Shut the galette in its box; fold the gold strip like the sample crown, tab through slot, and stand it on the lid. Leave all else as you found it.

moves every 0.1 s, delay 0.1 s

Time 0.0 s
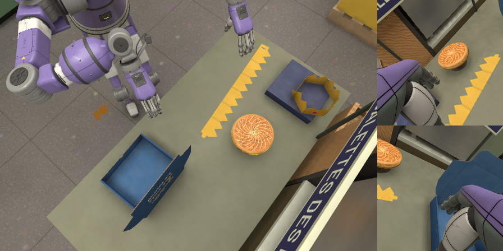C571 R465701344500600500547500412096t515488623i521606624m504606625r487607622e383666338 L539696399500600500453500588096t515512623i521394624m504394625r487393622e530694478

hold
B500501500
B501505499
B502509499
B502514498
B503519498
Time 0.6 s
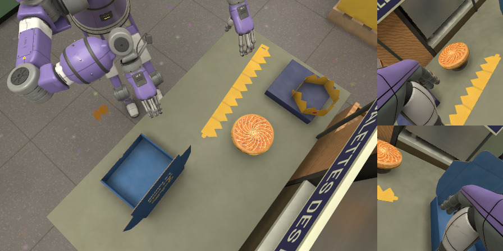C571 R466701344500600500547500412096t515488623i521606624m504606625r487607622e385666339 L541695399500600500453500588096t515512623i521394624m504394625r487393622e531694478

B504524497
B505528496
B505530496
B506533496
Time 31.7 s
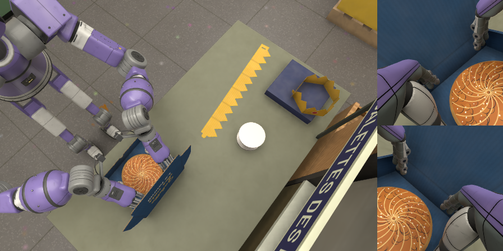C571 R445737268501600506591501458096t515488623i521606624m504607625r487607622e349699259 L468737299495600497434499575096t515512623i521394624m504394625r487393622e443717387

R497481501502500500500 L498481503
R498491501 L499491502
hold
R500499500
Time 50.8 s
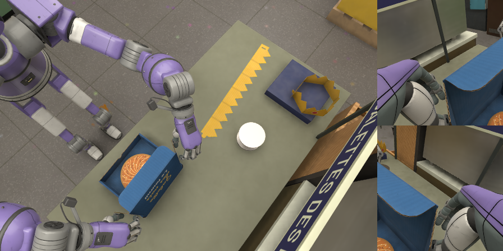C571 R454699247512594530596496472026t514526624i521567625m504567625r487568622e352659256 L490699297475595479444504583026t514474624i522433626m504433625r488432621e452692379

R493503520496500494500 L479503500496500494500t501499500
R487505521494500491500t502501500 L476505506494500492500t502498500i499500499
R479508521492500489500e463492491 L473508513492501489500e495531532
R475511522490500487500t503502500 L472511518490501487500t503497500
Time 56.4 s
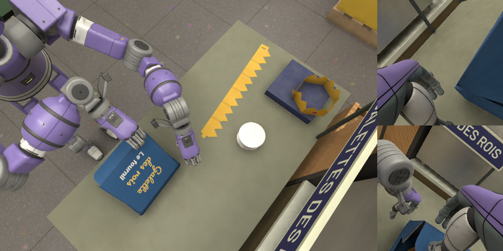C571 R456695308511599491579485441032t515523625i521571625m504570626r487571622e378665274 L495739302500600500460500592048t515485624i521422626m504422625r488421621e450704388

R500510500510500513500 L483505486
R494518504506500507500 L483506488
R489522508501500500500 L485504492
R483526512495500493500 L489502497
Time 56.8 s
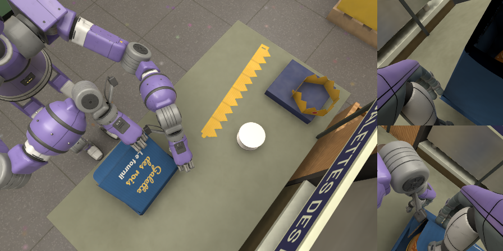C571 R454700309497600502580503440033t515523625i521571625m504571625r487571622e379666275 L488741298500600500460500592048t515485624i521422626m504422625r488421621e449705386

R480528514490500488500 L492501499
R480531515489500486500 L497501501
R482534514489500486500m500496500
R485536512490500487500i501498500m500495499e502517502
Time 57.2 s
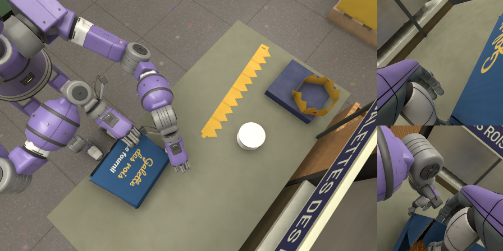C571 R448708314516598488579481441036t515522625i521572625m504574626r487572622e377671272 L485741297500600500460500592048t515485624i521422626m504422625r488421621e448707386

R488533509490500487500t501505499m500497499r500499500
R491534506492500490500t501509498i500493499m500495499r500499500
R500516500492500488500t501511498m499500500r500499500
R504510497494500492500t500510498m500499500
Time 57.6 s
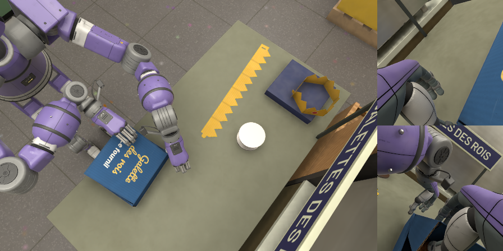C571 R445719316533591474573458446031t515525624i521570625m504572625r487573622e378678273 L486741297500600500460500592048t515485624i521422626m504422625r488421621e448707387

R506509496497500496500t500508498i500496499m500498499
R506510496500500499500i500495499m500497500r500498500
R503512498t499502500i500496500m500498500r500499500
R499514501499500498500t498499500i500499500e501506502
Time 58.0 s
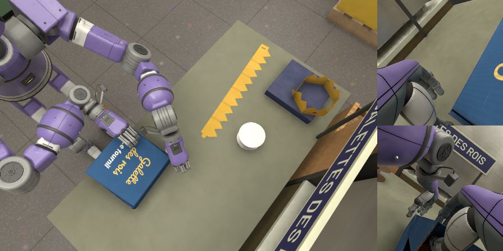C571 R447723314539588471570452448022t516531623i521567624m504569624r487571622e379680274 L486741297500600500460500592048t515485624i521422626m504422625r488421621e448707387

R495517504496500495500t498498500m500501500r500499500e503508505
R493518505494500492500t499498500i500501500e504512507
R493518505494500492500i500501501e504513507
R495514504498500497500t499500501i500501501
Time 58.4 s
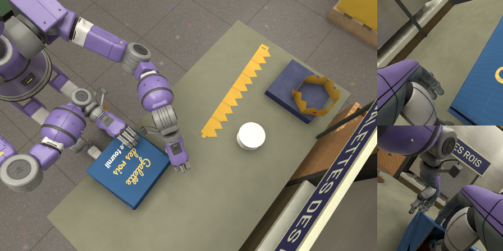C571 R445729316546582466566443451028t515527624i521569625m504570625r487570622e380684276 L486741297500600500460500592048t515485624i521422626m504422625r488421621e448707387

R497508502502500504500m500500501
R499504501507500510500t500501500
R500502500510500514500
R501503499512500515500
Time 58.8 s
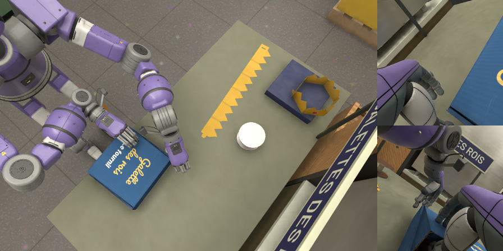C571 R444732317541586469569449449035t514522625i521571626m504574626r487570622e380686277 L486741297500600500460500592048t515485624i521422626m504422625r488421621e448707387

R501505499512500516500t500505499i500498499e494495492
R500510499513500517500t501511498i500494498m500494499e494497493
R500513499513500517500t501516498i500491499e494500494
R500515499512500515500
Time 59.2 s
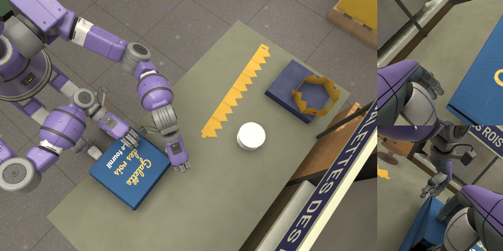C571 R443733317524595481576469443049t515514625i521577626m504579625r487572622e378685274 L486741297500600500460500592048t515485624i521422626m504422625r488421621e448707387

R500516498509500512500t500520497i500487498m501489499
R499516499507500510500t500524497m501488499
R499516499t500526496i500485498m501487499
R499515499506500509500t500528496i500484498
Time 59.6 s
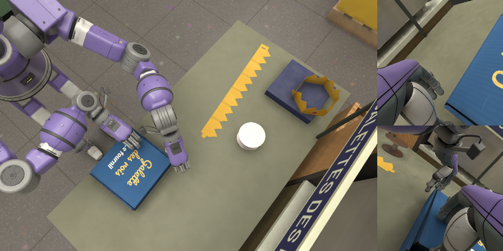C571 R444735317519597486578477442055t516510625i521579626m504581625r487571622e377685273 L485741297500600500460500592048t515485624i521422626m504422625r488421621e448707387

R499514499
Rt501530495i500483498m501486499r500498500
Rt501531495i500482498m501485499
Rt501532494
Rt501533494i500481498r500497499
Rt501534493i500480497m501484498 L502501499
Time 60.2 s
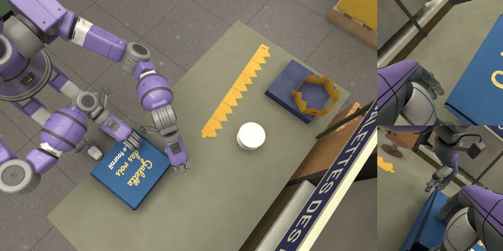C571 R444735317520597486578476442055t516510625i521579626m504582625r487571622e377686274 L485741297500600500460500592048t515485624i521422626m504422625r488421621e448707386

Rt501536493i500479497 L503502498
hold
Rt502537492i500478496m501483498
Rt502538491i500477496
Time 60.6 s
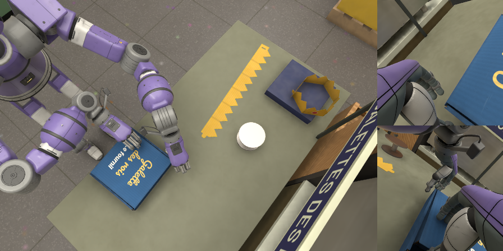C571 R444735317520597486578476442055t516511626i521580626m504582625r487570621e377686274 L486741297500600500460500592048t515485624i521422626m504422625r488421621e448707386

hold
R499512499 L501501500
R499510499506500509500
R499508499505500507500
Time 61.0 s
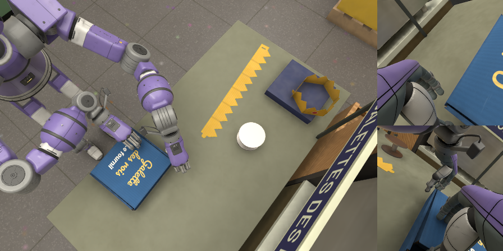C571 R444735317520597486578475442054t516512625i521580626m504582625r487570621e377686274 L486741297500600500460500592048t515485624i521422626m504422625r488421621e448707386

R500506499504500505500 L502501499
R502505498503500505500
R505504495503500505500 L503500498
R508505493 L504501497
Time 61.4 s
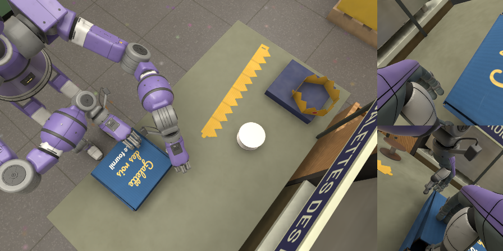C571 R444734317523596483577472443046t517518625i521577626m504580625r487569621e377686274 L486741297500600500460500592048t515485624i521422626m504422625r488421621e448707386

R510506491 L505501496
R511507491e499497498 L505501496
R511508491e500497499 L504500496
R509508492 L504501497
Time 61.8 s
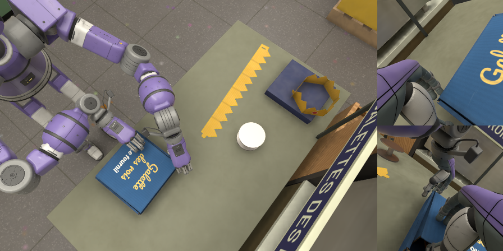C571 R449734314523596483577471443042t517520625i522576626m505577625r487568621e377685273 L488741296500600500460500592048t515485624i521422626m504422625r488421621e448706384

R507508494 L503501497
R504508496 L503501498
hold
R500508498
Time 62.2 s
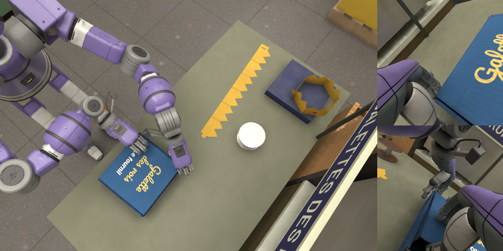C571 R451734312523596483577471443042t517520625i522576626m504577624r487568621e377685273 L489741295500600500460500592048t515485624i521422626m504422625r488421621e448705383

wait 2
R500506499503500505500t500526493i499484497m500490499r500501500
R499503499502500503500t499510498i499495499m500498500r500508501
R499501499502500503500t498493500i500507500m500507501r500515501
R498499500502500503500t499486500i500511500m500510501r500515501
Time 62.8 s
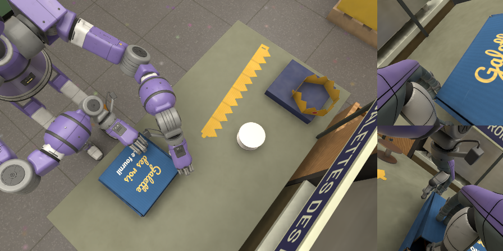C571 R451734313524595482576470443042t516520625i521576626m504577625r487573621e377685273 L489741295500600500460500592048t515485624i521422626m504422625r488421621e448705383

R498498500502501503500t499485500i500512500m500511501r500512500
R498498501503501503500t499487499i500506500 Li500500499
R499499502503500504500t499493499m500502500
R498499501t500500499m500499500
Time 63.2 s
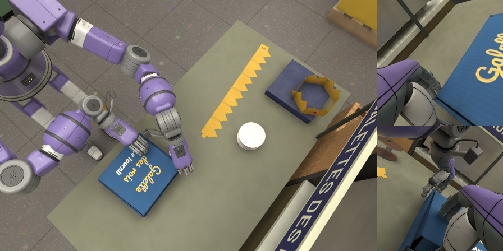C571 R450733313521597485577474441070t515504624i521588626m504589626r487588622e377684273 L489741295500600500460500592048t515485624i521422625m504422625r488421621e448705383

R498498501501500503500t500503500
R498498501
R499499502501500502500
R499500501
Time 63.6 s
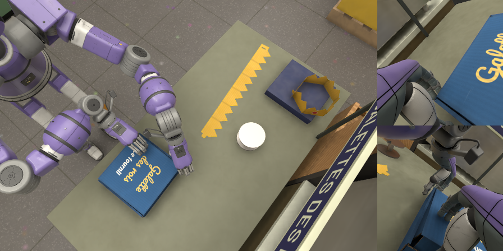C571 R449733313517598486578478441067t515506624i521588626m504587626r487588622e377684273 L489741295500600500460500592048t515485624i521422625m504422625r488421621e448705383

R500500500501500501500
R500500500
hold
hold
R500502500501500501500
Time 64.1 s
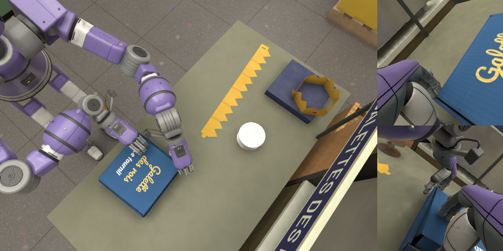C571 R449733314516598487578480441067t515506624i521588626m504587626r487588622e377684273 L489741295500600500460500592048t515485624i521422625m504422625r488421621e448705383

R499505499502500502500
R499508499503500504500
R499510499504500506500e499500499
R499510500504499506500
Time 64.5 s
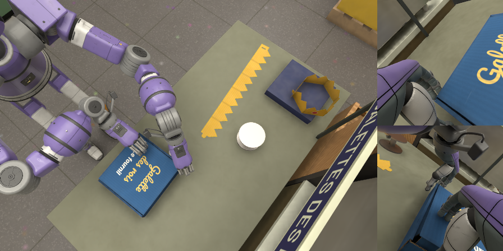C571 R448735314512599491579485440067t515506624i521588626m504587626r487588622e377685273 L489741295500600500460500592048t515485624i521422625m504422625r488421621e448705383

R500508500504500505500
R500506500503500503500
R500504500502500502500
hold
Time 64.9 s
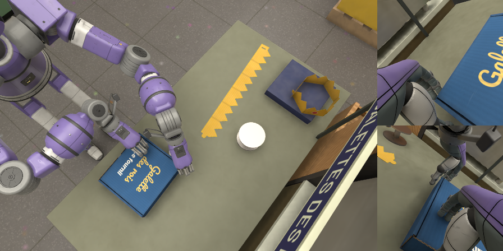C571 R448738314506600495580492440067t515506624i521588626m504588625r487588622e376685273 L489742295500600500460500592048t515485624i521422625m504422625r488421621e448705383

hold
R500498500t500503500i500499500m500497500r500497500 L502498498t500497500i500502500m500503500r500502500
R500492500t500509500i500493500m500492500r500492500 L505494497499499500500t500492500i500508500m500508500r500508500
R502481498500500498500t500512500i500489500m500488500r500488500 L506484496497496499500t500488500i500512500m500512500r500512500
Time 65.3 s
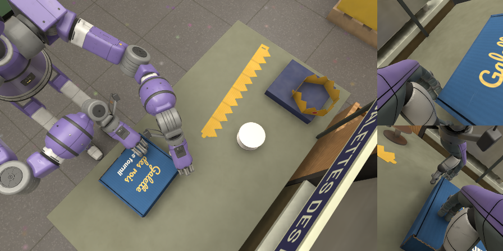C571 R448737314505600496580493440064t515508624i521587626m504586625r487586622e376685273 L489741294500600500460500592045t515484624i521423625m504423625r488422621e448705383

R503472496499500496500t500512500i500489500m500488500r500488500 L505476497495493498500t500489500i500511500m500512500r500511500
R503469491498501494500t500510500i500488500m500488500r500488500e495484492 L502469501493490497500t500490500i500510500m500510500r500511500
R500473484498501493500t500509500i500487500m500488500r500488500e490485488 L499469507491488497500t500497500i500504500m500505500r500504500
R492482472498501493500t500509500i500486500m500488500r500488500e477491479 L496477515492488497500t500497500i500504500m500503500r500504500
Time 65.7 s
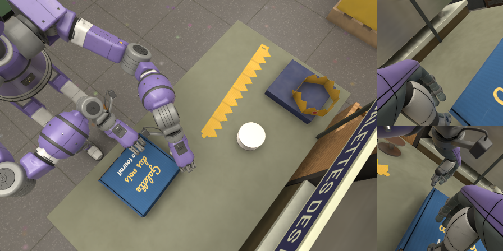C571 R449726311512599494579487440034t515522624i521572626m504570625r487571622e376681271 L491731294504600493450508586018t515470624i521437625m504438625r488437621e449704384

R483491462499501494500t500510500i500493499m500495500r500494500e466497473 L494487521493490498500t500501500i501500500m500501500
R477497455499501495500t501500500r500496500e457499470 L493494525494492498500t500494498i500503499m500502499
R475500454499500495500t501505498i500495498m500497499e453500472 L493498527495493499500t500498500i500501500m500501500
R474500453499500495500t500501500i500498500m500497500e450500475 L493498528495493499500t500495499i500502500m500502500
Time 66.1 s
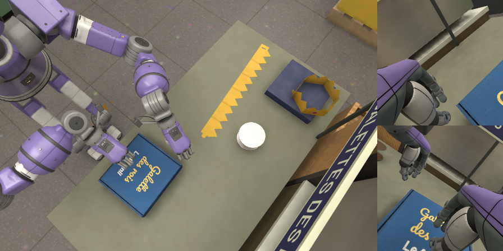C571 R443722295520598492577479439018t515529624i521562625m504563625r487562622e363678261 L489725302509598483439519577012t515467624i521439625m504440625r488439621e449708395

R475501454499501496500t500503499i499500500m500499499e450501479 L492498527495492498500t501489497i500506499m500503499
R474501453499501496500t500510498i499497499m500498499e448501483 L492498528494492498500t500500501i500500501m500499500
R474501454499500496500t499502501i500500501m500500501e447500487 L492497527494492499500i500498501
R475500453498500495500t500504499i500498500m500499500e448498491 L493498527495493499500t499506502
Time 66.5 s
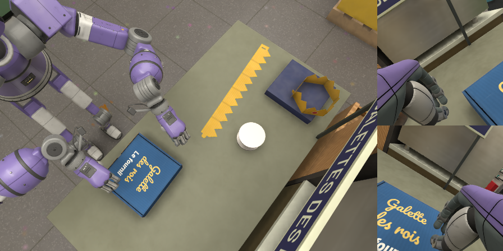C571 R433723276526596491575473439008t516536623i520558624m504560624r487561622e342678252 L486724313514596476432526568006t516463623i521442625m504441625r488439621e447712408

R475500452499501495500t500496502i501502501m500501501 L493498527495493498500
R475500454499501495500t500497501 L493499527495492498500
R476500457499501496500 L493498525495492499500
R481500464499501497500 L494499520496494499500
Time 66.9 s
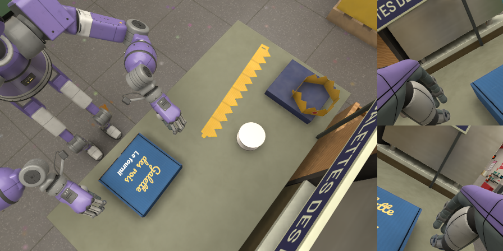C571 R423722257533594489572467439012t515534624i521560625m504560626r487561622e321678249 L483723324519594471425533558012t515467625i521440626m504440625r488439621e444715420

R487501475499500498500 L496499513498497499500
R493501487 L498500507499498500500
L500500503
L500500500500500500500
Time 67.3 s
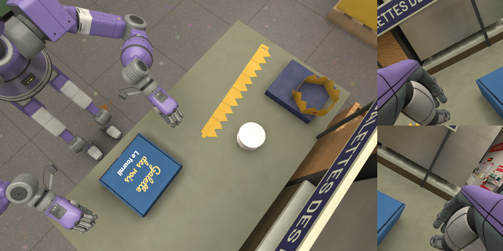C571 R418723248535593488572465440012t515533625i521560625m504561626r487561622e310678250 L481723329521592468423536553012t515467625i521440626m504440625r488439621e441715427

R501500500
L500500500
B500501500
B500503500
B499506500
B499509500
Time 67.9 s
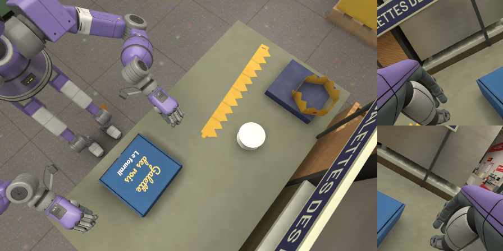C571 R418723248535593488571465439012t515533625i521560625m504561626r487561622e310678250 L482723329521592469423536553012t515467625i521440626m504440625r488439621e441715428

B498512499
B498514499
B498517499
B498519499
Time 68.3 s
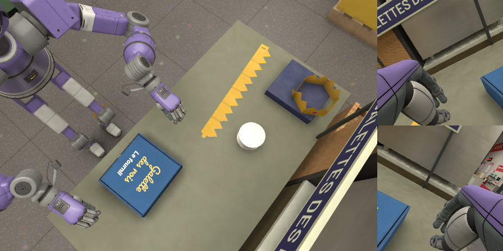C571 R420723252535593488571465439012t515533625i521560625m504561626r487561622e312678254 L484723333521593469423536553012t515467625i521440626m504440625r488439621e444715431

R500500500 B498521499
B497523499
B497526499
B496528499
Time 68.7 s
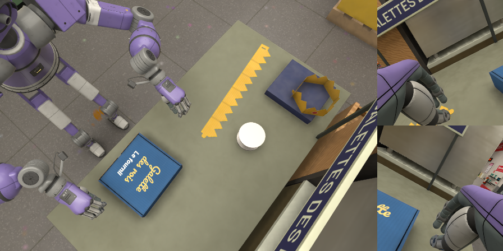C571 R424723259535593488571465439012t515533625i521560625m504561626r487561622e317678262 L488723340521593468423536553012t515467625i521440626m504440625r488439621e448715438

B496529499
B496531499
B497533498
B496534498
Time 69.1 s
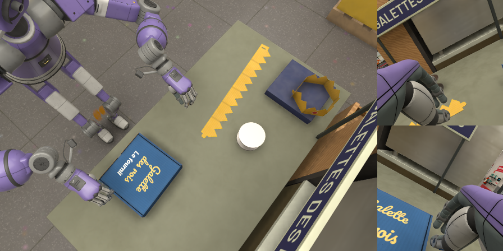C571 R430723269535593487571465439012t515533625i521560625m504561626r487561622e322678272 L494723350521592468424536554012t515467625i521440626m504440625r488439621e455715448

B496536498
B495538499
B495539499
B495540499
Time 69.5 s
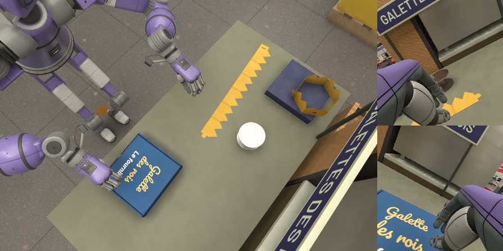C571 R437723281535593487571465439012t515533625i521560625m504561626r487561622e329678285 L502723362521592468424536554012t515467625i521440626m504440625r488439621e463715461

B495540498
B495541498
B495541498
B495542498
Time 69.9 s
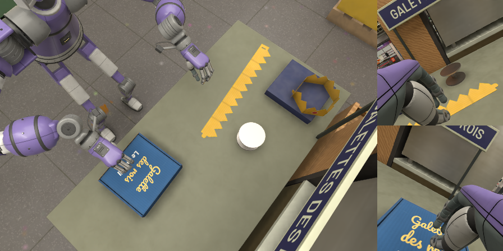C571 R445723295535593487570465438012t515533625i521560625m504561626r487561622e337678299 L510723376521592468424536554012t515467625i521440626m504440625r488439621e472715474

B495542498
B495543498
B495543498
B495542498
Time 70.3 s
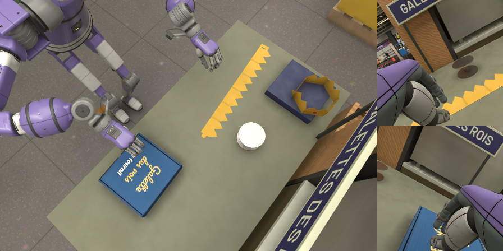C571 R454723310535593487570465438012t515533625i521560625m504561626r487561622e346678315 L519723390521593468424536555012t515467625i521440626m504440625r488439621e481715489

B495541498
B495541498
B495540499
B495540499
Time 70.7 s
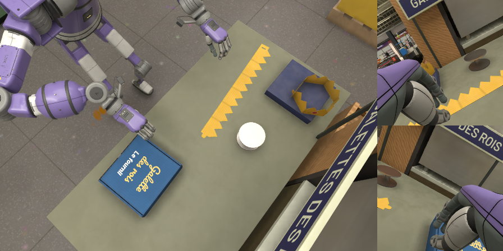C571 R462723324535593487570465437012t515533625i521560625m504561626r487561622e355678329 L528723404520592468425536555012t515467625i521440626m504440625r488439621e491715503

B495539498
B496538498
B496536498
B496534499
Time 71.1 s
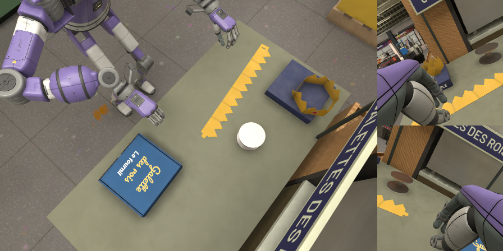C571 R470723337535593486569465437012t515533625i521560625m504561626r487561622e363678343 L537723417520592468425536556012t515467625i521440626m504440625r488439621e500715516

B496532499
B496531499
B496530498
B497528499
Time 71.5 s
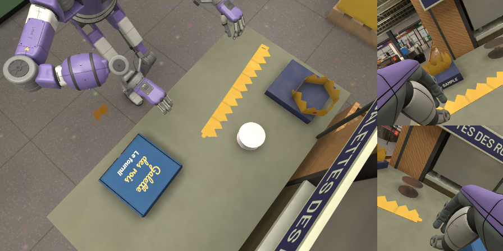C571 R477723348535593486569465437012t515533625i521560625m504561626r487561622e370678355 L544723428520592468425536556012t515467625i521440626m504440625r488439621e507715527

B497525499
B497523499
B497520499
B498518499
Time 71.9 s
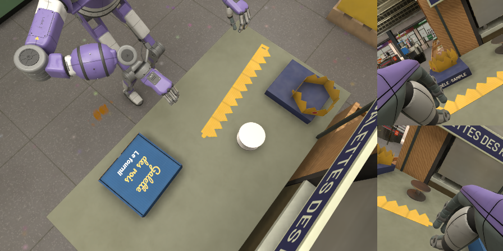C571 R483723357535593486569465437012t515533625i521560625m504561626r487561622e375678364 L550723436520592468425536556012t515467625i521440626m504440625r488439621e513715536

B498516499
B499514499
B499511500
B499508500
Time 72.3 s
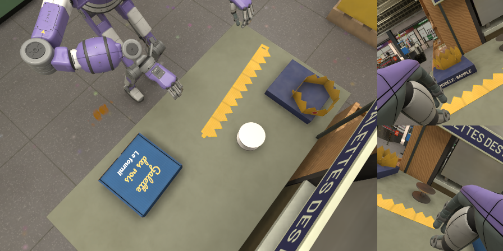C571 R486723363535593486569465436012t515533625i521560625m504561626r487561622e379678370 L553723442520592468425536556012t515467625i521440626m504440625r488439621e517715541

B499505500
B500503500
hold
hold
